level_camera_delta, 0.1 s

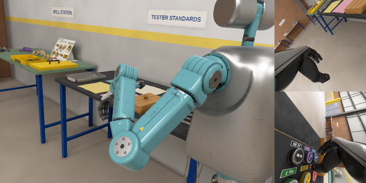R 324 468 1258, -20 81 55, -98 -11 -19, 45, tips 16 17 125, 21 76 125, 4 77 125. L -80 382 818, 7 99 -8, 73 -11 -67, 54, tips 15 -12 124, 21 -81 125, 4 -81 126. Base. Camera 548, 2 30 95, 100 -8 0

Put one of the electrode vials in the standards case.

R524476498496504499495t499503500i500497500m500497500 L500500500500500500501t500500500i500500500m500500500 B500500500
